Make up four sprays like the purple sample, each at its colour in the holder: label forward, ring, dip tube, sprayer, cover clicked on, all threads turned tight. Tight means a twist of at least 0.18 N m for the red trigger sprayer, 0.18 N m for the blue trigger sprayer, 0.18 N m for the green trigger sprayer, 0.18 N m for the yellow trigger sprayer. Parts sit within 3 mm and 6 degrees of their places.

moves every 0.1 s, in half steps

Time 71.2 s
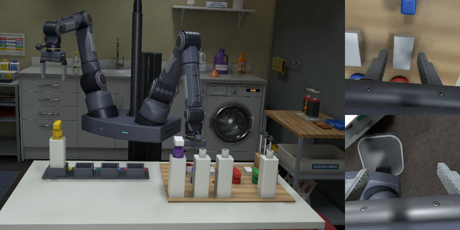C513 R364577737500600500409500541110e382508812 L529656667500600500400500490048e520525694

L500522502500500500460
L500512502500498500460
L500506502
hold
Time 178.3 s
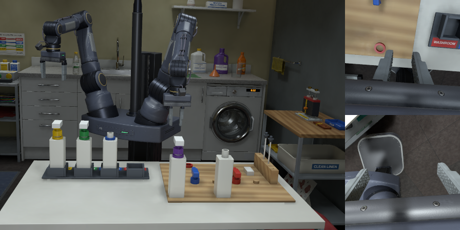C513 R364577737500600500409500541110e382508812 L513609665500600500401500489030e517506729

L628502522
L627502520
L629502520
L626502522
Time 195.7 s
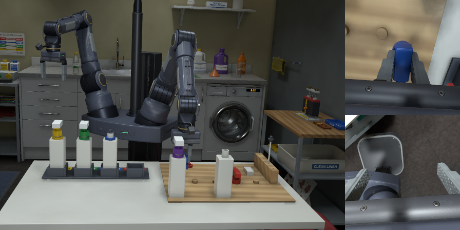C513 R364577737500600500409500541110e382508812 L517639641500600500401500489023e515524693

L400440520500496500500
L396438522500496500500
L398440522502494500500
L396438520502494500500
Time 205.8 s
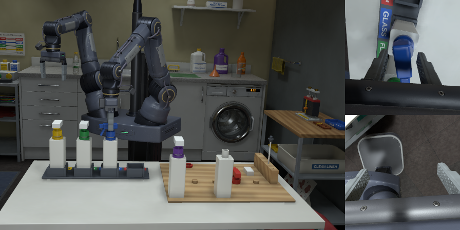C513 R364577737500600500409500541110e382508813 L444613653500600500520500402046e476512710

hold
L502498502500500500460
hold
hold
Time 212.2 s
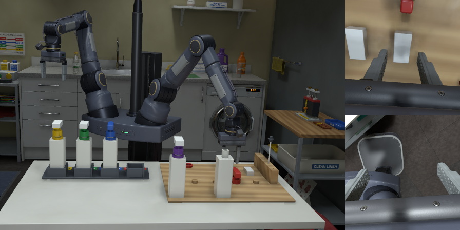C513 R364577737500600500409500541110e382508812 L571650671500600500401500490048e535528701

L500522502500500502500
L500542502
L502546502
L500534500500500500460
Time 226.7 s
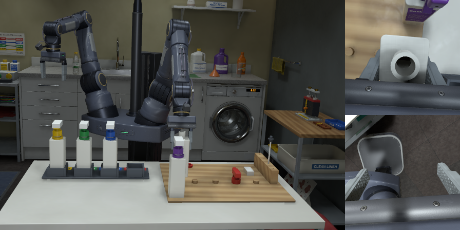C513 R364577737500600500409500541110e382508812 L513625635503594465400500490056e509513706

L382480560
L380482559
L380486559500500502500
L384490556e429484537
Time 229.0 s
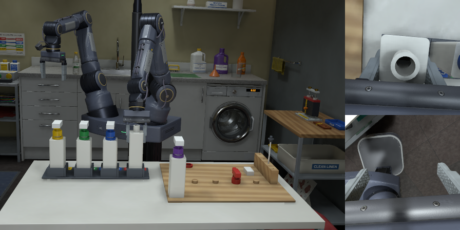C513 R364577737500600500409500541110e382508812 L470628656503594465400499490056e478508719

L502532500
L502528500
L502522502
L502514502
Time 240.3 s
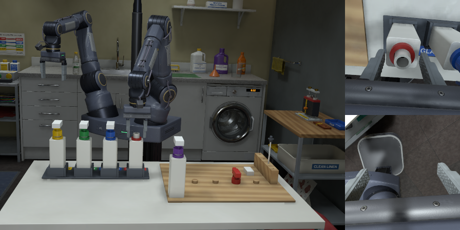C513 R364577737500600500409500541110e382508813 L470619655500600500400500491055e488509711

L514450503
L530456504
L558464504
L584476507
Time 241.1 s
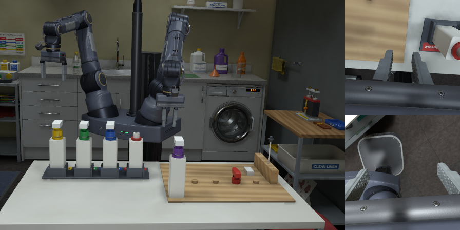C513 R364577737500600500409500541110e382508812 L506608657499600500400499491030e508506722

L629496510
L633500511
L628502512
L630502512
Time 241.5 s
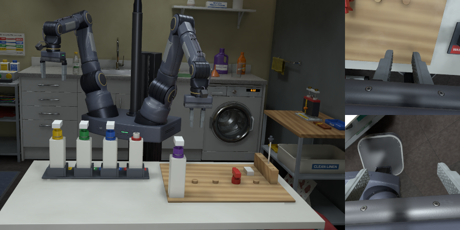C513 R364577737500600500409500541110e382508812 L535609660499600500400499491030e513507722

L631502510498500498500
L627504510
L631502510
L631500510
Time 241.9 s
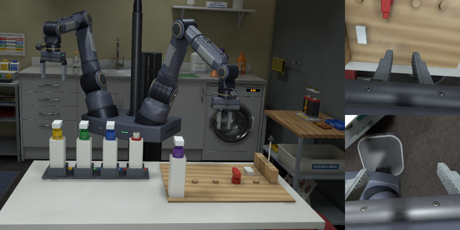C513 R364577737500600500409500541110e382508812 L563609662500600500400500490030e515511713

L631500510e530544435
L631502510
L631502510
L622502513
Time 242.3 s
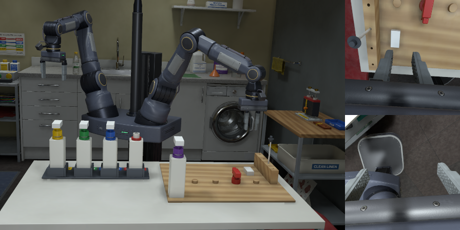C513 R364577737500600500409500541110e382508812 L591610663500600500400500491030e525522700

L610500512
L590500508
L564500507
L542498506
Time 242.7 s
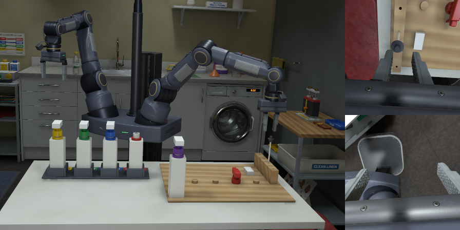C513 R364577737500600500409500541110e382508812 L609611665500600500400500491030e538535695

L520498504
L504498503
hold
L500496502500498500500
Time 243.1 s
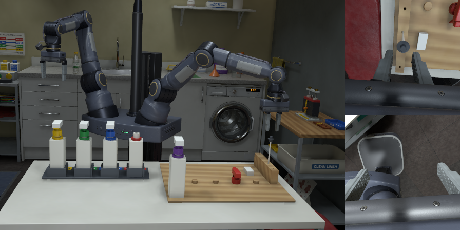C513 R364577737500600500409500541110e382508812 L611610665500600500400500491030e540536695

L500498502
hold
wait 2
L498496502
L495496503
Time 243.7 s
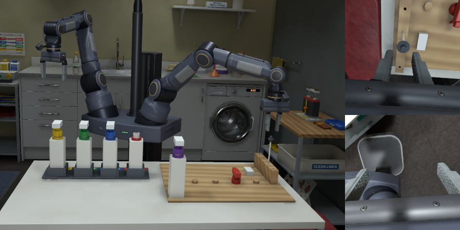C513 R364577737500600500409500541110e382508812 L611610665500600500401500490030e540537695

hold
hold
hold
L500514500
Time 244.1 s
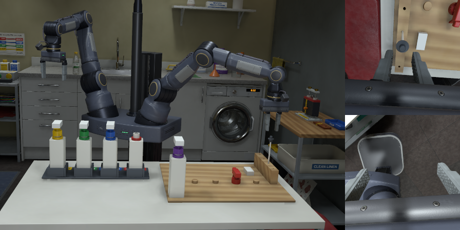C513 R364577737500600500409500541110e382508812 L610611665500600500401500490030e540536695

L500530498
L498532500
L498524502500500498500
L500516502
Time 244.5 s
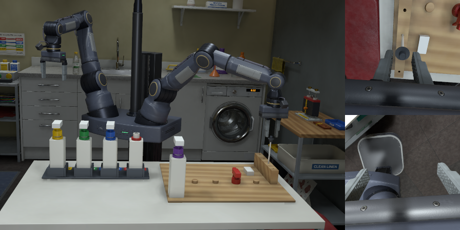C513 R364577737500600500409500541110e382508812 L610617665500600500401500490030e540538694

L500510502
hold
hold
L497498504498500500470
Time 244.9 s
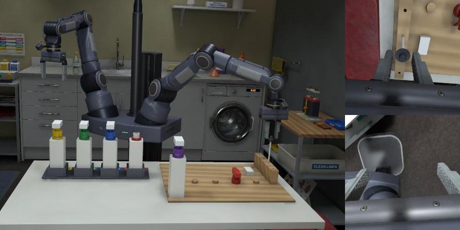C513 R364577737500600500409500541110e382508812 L611618665500600500401500490030e540539693

hold
L500496502
hold
hold
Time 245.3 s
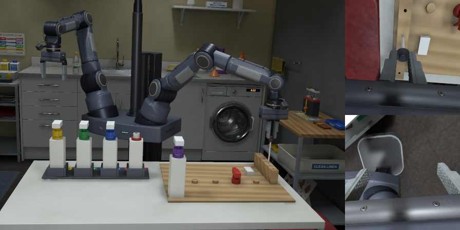C513 R364577737500600500409500541110e382508812 L611618665500600500401500490017e540538694

hold
L498498502
hold
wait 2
L499476504
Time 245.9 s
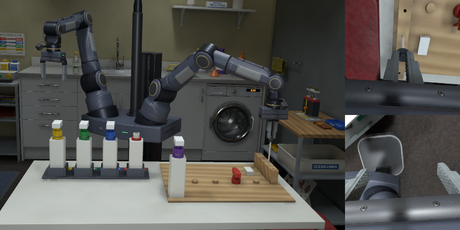C513 R364577737500600500409500541110e382508812 L610618665501600500401501490010e540538694

L499450504
L500432502
L498430502
L493442503
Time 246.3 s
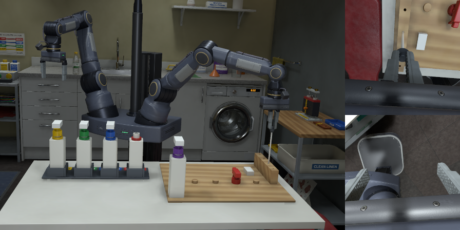C513 R364577737500600500409500541110e382508812 L610606665501600499401501490010e539535696

L485458503
L463470501e469472504
L439472498
L413470496
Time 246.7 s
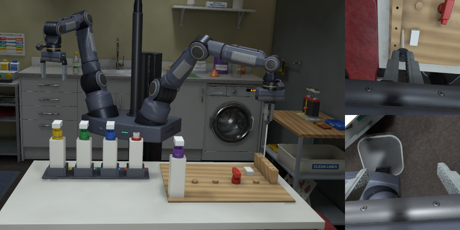C513 R364577737500600500409500541110e382508812 L603599664501600499401501490010e533528698

L393468496
L382468496
L378468496
L375468495
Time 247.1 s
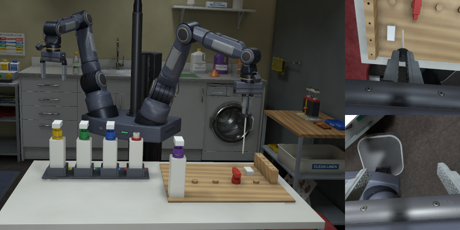C513 R364577737500600500409500541110e382508812 L578592663501600499401501490010e519513711

L376468495
L375468495
L375470495
L375470493
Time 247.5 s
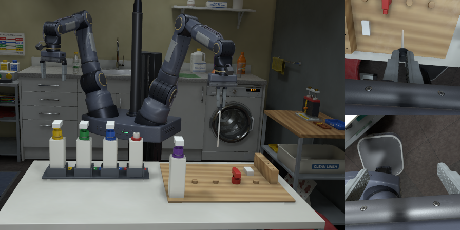C513 R364577737500600500409500541110e382508812 L555586661501600499401501490010e519507731

L377470493
L375470493
L375472495
L375472495500500500500
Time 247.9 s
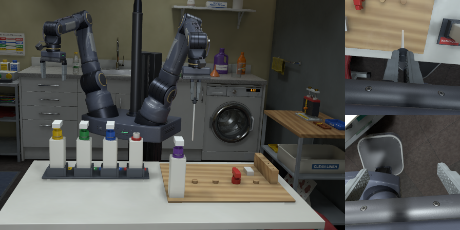C513 R364577737500600500409500541110e382508812 L524579659501600499401501490010e523507737

L377472493
L375472493
L375474493
L379474494
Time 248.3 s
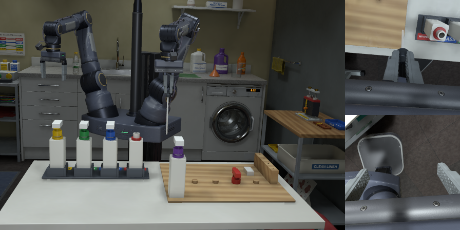C513 R364577737500600500409500541110e382508812 L500574658502600499401502490010e519506732

L383476494
L396482497
L419492498
L443498499
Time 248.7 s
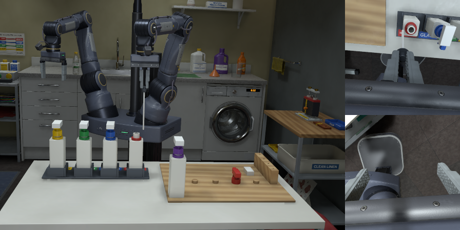C513 R364577737500600500409500541110e382508812 L474570656502600499401502490010e511506725

L464500499
L482500500
hold
hold
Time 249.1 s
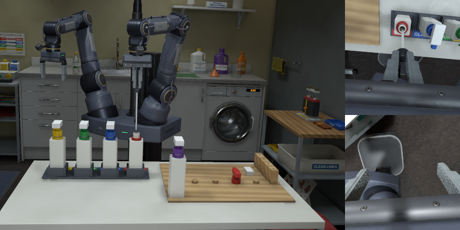C513 R364577737500600500409500541110e382508812 L469570656501600500401501490010e508506724

hold
hold
hold
L506498501
hold
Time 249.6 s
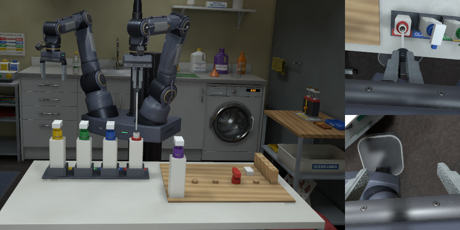C513 R364577737500600500409500541110e382508812 L470570656501600499401501490010e508506724

hold
L502500502
hold
hold
L500506502
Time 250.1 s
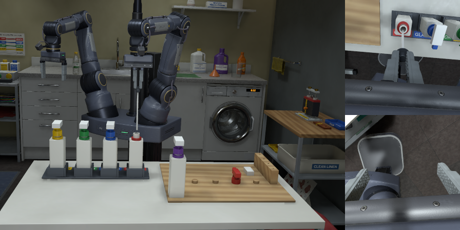C513 R364577737500600500409500541110e382508812 L470571656501600499401501490010e509506724

L500516502
L500526502
L502534502
L502544502
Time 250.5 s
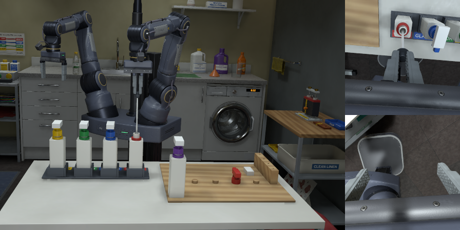C513 R364577737500600500409500541110e382508812 L470577656501600499401501490010e508506723

L502556502
L500566502e486498491
L500572502e480500488
L502580502
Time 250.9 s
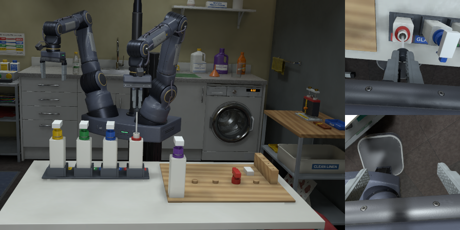C513 R364577737500600500409500541110e382508812 L470593656501600500401501490010e505506721

L502580502
L502574502
L502566502
L502554500
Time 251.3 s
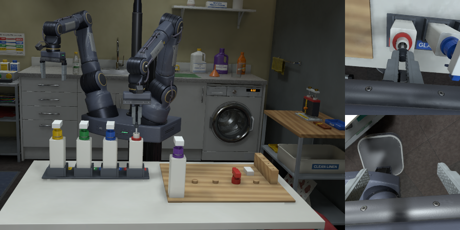C513 R364577737500600500409500541110e382508812 L470609656501600500401501490010e500508715

L502538502
L502526502
L502520502
L500514502
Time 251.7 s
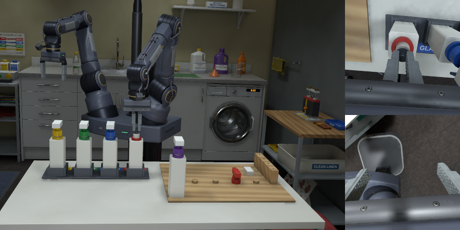C513 R364577737500600500409500541110e382508813 L470614656501600499401501490010e498509712

L500510502
hold
hold
L502498502500502500518
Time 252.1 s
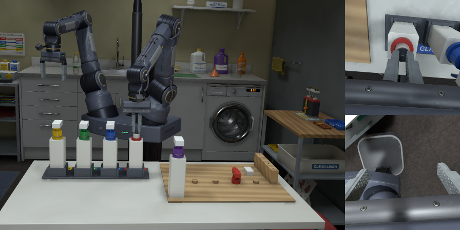C513 R364577737500600500409500541110e382508812 L470616656501600499401501490010e498509711

hold
hold
hold
hold
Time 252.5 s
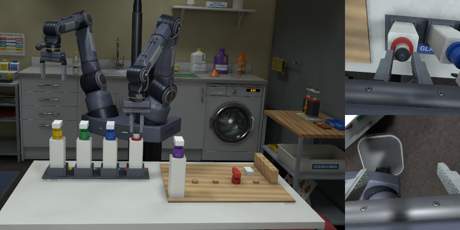C513 R364577737500600500409500541110e382508812 L470616656501600500400501491028e498509711

hold
hold
hold
L504478501500500500516
L512460500
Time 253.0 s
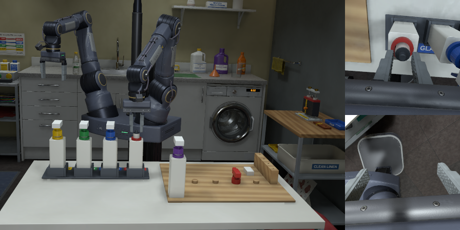C513 R364577737500600500409500541110e382508812 L470614656501600500400501491028e498509712

L539462498
L569480494
L598502489
L619518488
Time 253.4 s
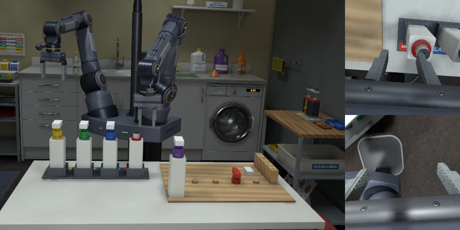C513 R364577737500600500409500541110e382508812 L480609654501600499400501491044e505508716

L627532487
L625540487
L623546486500498500500
L621550488
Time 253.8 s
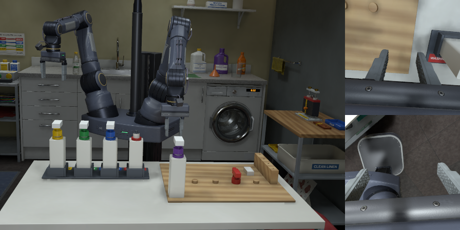C513 R364577737500600500409500541110e382508812 L511618651501600500400501490044e510510712

L621550486
L625550487
L621548488
L623548486
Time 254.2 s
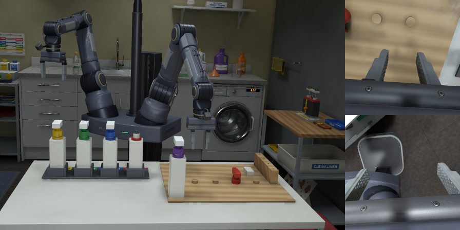C513 R364577737500600500409500541110e382508812 L538630648500600500401501490044e516518701

L621548486
L621548488
L604542491
L588534491
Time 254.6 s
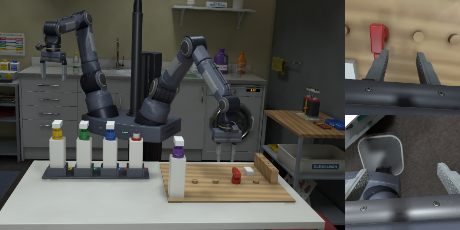C513 R364577737500600500409500541110e382508812 L563640645500600500401500490044e526530691

L564524495
L544516497
L520506500
hold
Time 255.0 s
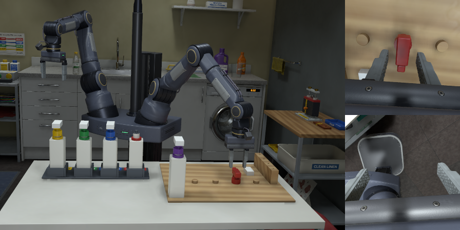C513 R364577737500600500409500541110e382508812 L574644643501600500401501490044e532537689

hold
L498498502500500502500
hold
L500510502
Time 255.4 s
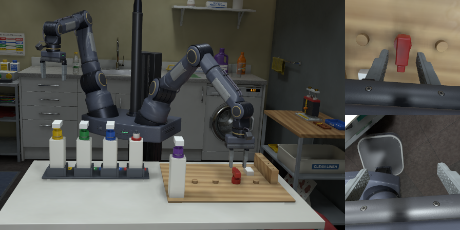C513 R364577737500600500409500541110e382508812 L574644643500600500401500490044e532537689

L498532502
L498544502
L499540504
L499530504500500500460
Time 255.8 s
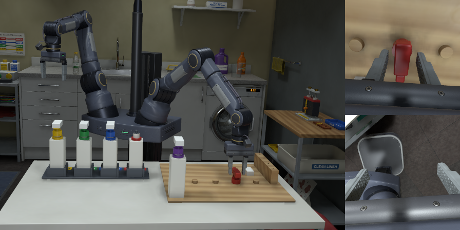C513 R364577737500600500409500541110e382508812 L574653643500600500401500490044e534541686

L498518502500500500460
L500508502500500500460
L500500502498500500463
L500498502
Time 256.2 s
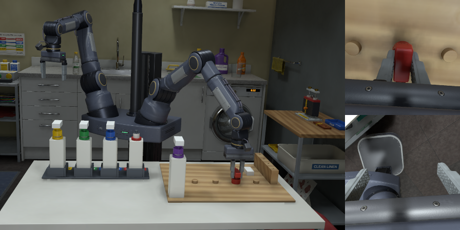C513 R364577737500600500409500541110e382508812 L573655643500600500400500490023e534543685

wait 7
L498498502
hold
L497498504
hold
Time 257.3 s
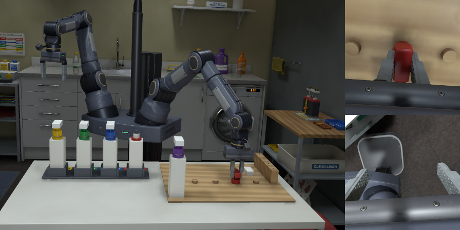C513 R364577737500600500409500541110e382508812 L573655643500600500400500490023e534543685

hold
L500478502
L498460502
L483454505
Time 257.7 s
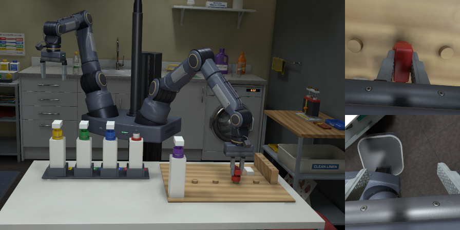C513 R364577737500600500409500541110e382508812 L573652643500600500401500490023e533540687

L466458507
L443458511
L422454513
L403446513502498500500
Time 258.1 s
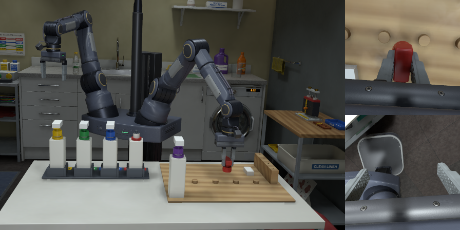C513 R364577737500600500409500541110e382508812 L564644645500600499401500490023e526530691

L395446515502496500500
L389446516500496502500
L390446518500496502500
L390444518500496500500
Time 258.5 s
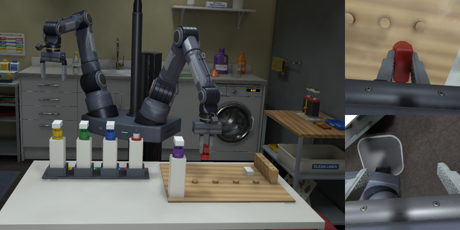C513 R364577737500600500409500541110e382508812 L541632647499600499401499488023e516518701

L389444516500496500500
L390446516502496500500
L390446516502494500500
L389446516
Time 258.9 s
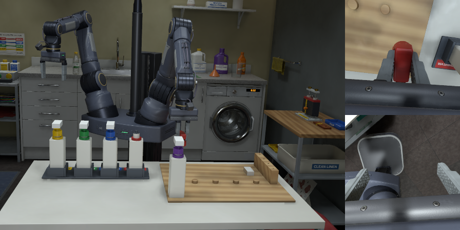C513 R364577737500600500409500541110e382508812 L517620651500600500401500484023e511510712

L390446516500496502500
L390446516500496502500
L392448517e481488521
L395456513
